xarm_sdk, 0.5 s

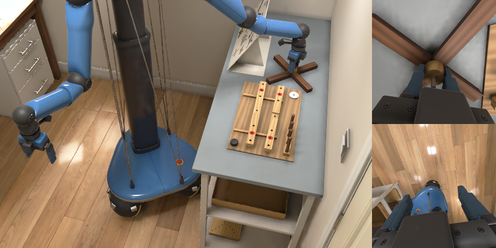R 378 -512 979, 0 0 -100, -62 -79 0, 94. L 147 761 846, 0 0 -100, 52 -85 0, 39. Base. Camera 1509 -334 2229, -64 23 -73, 36 93 -1
right.set_servo_cartesian([377.8, -512.3, 979.5, 179.9, -0.1, -38.0])
right.set_gripper_position(850)
left.set_servo_cartesian([147.3, 760.8, 846.5, 180.0, 0.1, 31.3])
left.set_gripper_position(349)
base.move(0.0, 0.0, 0.0)

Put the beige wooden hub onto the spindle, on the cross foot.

right.set_servo_cartesian([377.7, -512.7, 979.3, 179.9, -0.1, -38.0])
left.set_servo_cartesian([147.4, 760.4, 845.2, 179.9, 0.1, 31.3])
left.set_gripper_position(484)
